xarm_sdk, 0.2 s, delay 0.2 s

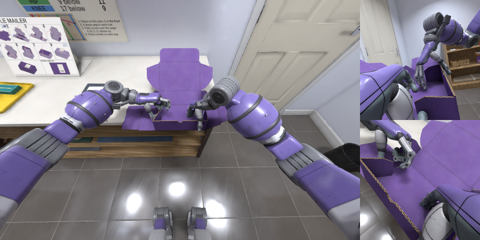R 458 -64 33, -31 8 -95, 89 38 -26, 90, tips 16 -4 124, 21 101 125, 5 101 125, -13 102 122. L 495 77 42, -28 -52 -80, -34 84 -43, 26, tips 16 -19 106, 16 -75 107, 6 -44 74, -10 -40 66. Base. Head 0 56. Camera 158 0 491, 56 0 -83, 0 -100 0
right.set_servo_cartesian([457.7, -64.3, 33.3, -164.6, -10.7, 110.0])
right.set_gripper_position(801)
right.move_thumb(15.8, -4.4, 124.5)
right.move_index(20.8, 100.8, 125.2)
right.move_middle(4.5, 101.3, 124.9)
right.move_ring(-12.6, 102.0, 121.6)
left.set_servo_cartesian([494.8, 76.9, 42.4, -152.0, -24.3, -170.6])
left.set_gripper_position(230)
left.move_thumb(16.3, -18.5, 106.4)
left.move_index(16.3, -75.4, 107.5)
left.move_middle(6.2, -43.6, 74.1)
left.move_ring(-9.8, -40.1, 65.8)
base.move(0.0, 0.0, 0.0)
head.move(0.0, 56.0)

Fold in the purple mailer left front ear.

right.set_servo_cartesian([452.1, -66.2, 23.2, -161.8, -11.0, 109.7])
right.set_gripper_position(775)
right.move_thumb(15.2, -3.5, 124.9)
right.move_index(20.7, 100.9, 125.1)
right.move_middle(2.5, 96.3, 127.9)
right.move_ring(-12.6, 102.5, 121.4)
left.set_servo_cartesian([459.5, 32.6, 28.8, -162.7, -24.0, -180.6])
left.set_gripper_position(227)
left.move_thumb(15.7, -19.2, 106.5)
left.move_index(16.0, -74.9, 107.7)
left.move_middle(6.2, -43.6, 73.7)
left.move_ring(-9.8, -40.1, 65.2)
